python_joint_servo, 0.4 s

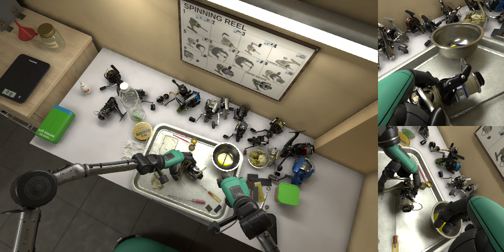R joints 117 63 -103 113 87 -53 16, 526 -165 190, 0 -1 -100, 80 60 -1, 40, tips 15 19 124, 24 74 125, 6 75 126, -10 40 66, -22 39 59. L joints 111 25 -136 86 136 -4 6, 582 6 20, -14 -43 -89, -91 41 -6, 81, tips 16 3 124, 24 -97 125, 6 -90 125, -9 -42 54, -22 -42 51. Torso joints 199. Base. Camera 399 -78 1039, 34 12 -93, 35 -94 0
right.servo_j([2.041, 1.097, -1.803, 1.979, 1.525, -0.926, 0.282])
right.gripper.move(0.040)
right.move_thumb(0.015, 0.019, 0.124)
right.move_index(0.024, 0.074, 0.125)
right.move_middle(0.006, 0.075, 0.126)
right.move_ring(-0.010, 0.040, 0.066)
right.move_little(-0.022, 0.039, 0.059)
left.servo_j([1.942, 0.441, -2.371, 1.502, 2.369, -0.065, 0.105])
left.gripper.move(0.081)
left.move_thumb(0.016, 0.003, 0.124)
left.move_index(0.024, -0.097, 0.125)
left.move_middle(0.006, -0.090, 0.125)
left.move_ring(-0.009, -0.042, 0.054)
left.move_little(-0.022, -0.042, 0.051)
torso.move(0.199)
base.move(0.000, 0.000, 0.000)

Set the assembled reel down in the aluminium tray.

right.move_little(-0.021, 0.039, 0.059)
left.servo_j([1.944, 0.442, -2.372, 1.503, 2.369, -0.063, 0.106])
left.gripper.move(0.082)
left.move_thumb(0.016, 0.002, 0.125)
left.move_index(0.024, -0.098, 0.126)
left.move_middle(0.006, -0.092, 0.125)
left.move_ring(-0.010, -0.043, 0.055)
left.move_little(-0.021, -0.042, 0.051)
